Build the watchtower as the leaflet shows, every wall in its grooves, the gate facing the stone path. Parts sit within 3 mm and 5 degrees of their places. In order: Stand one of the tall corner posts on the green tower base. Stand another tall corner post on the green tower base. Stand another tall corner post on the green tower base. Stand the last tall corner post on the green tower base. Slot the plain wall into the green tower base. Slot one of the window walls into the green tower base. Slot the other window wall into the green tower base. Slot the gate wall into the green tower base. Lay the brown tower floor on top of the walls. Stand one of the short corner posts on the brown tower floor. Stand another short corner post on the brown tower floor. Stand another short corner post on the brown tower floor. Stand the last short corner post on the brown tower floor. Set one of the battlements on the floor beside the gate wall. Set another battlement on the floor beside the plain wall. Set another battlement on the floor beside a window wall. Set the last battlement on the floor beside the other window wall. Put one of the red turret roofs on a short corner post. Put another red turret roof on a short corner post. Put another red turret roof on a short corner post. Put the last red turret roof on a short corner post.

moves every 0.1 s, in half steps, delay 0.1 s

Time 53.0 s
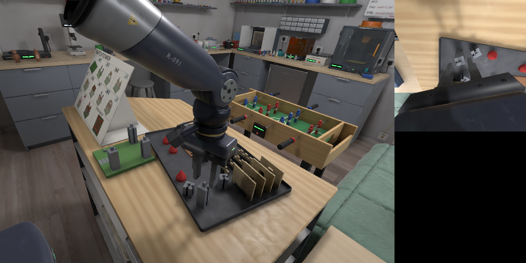C530 R510588343499600500419499558035e458478301

R500540498
R500530498
R500516498
hold
hold
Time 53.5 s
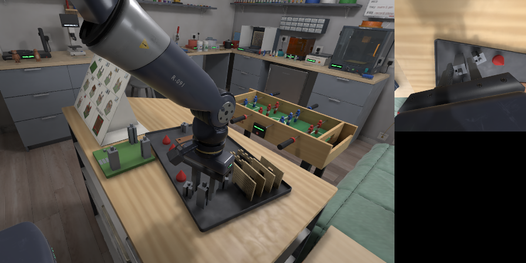C530 R510597343499600500419499558035e462480304

R500500500500498500479
hold
R498498498500500500500
R498498498
hold
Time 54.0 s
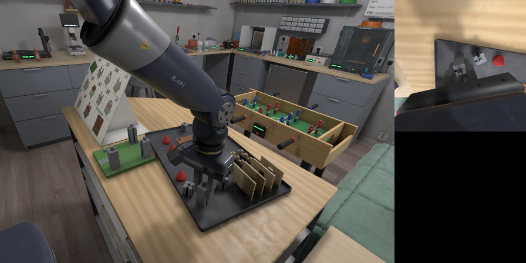C530 R510597343499600500419499558024e462480304

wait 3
R498474498
R494448502500502500500
R479424512500504500500
R461414521500506500500
R442424532500506500500
